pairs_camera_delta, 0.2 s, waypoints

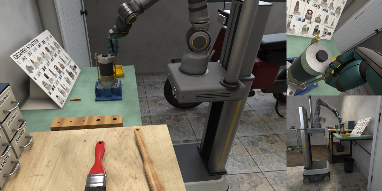R -135 -197 948, 0 85 52, -62 -40 67, 0, tips 11 32 103, 21 47 105, 5 43 104. Base. Camera 1379, 0 -85 -53

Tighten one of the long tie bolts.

position x=-1 y=+0 z=+0 rotation rx=+0.5 ry=+29.2 rz=+18.4 thumb thumb_x=+5 thumb_y=+14 thumb_z=-5 index index_x=-3 index_y=-9 index_z=-4 middle middle_x=+0 middle_y=-4 middle_z=-2 | base forward=+0 left=+0 turn_left=+0.0
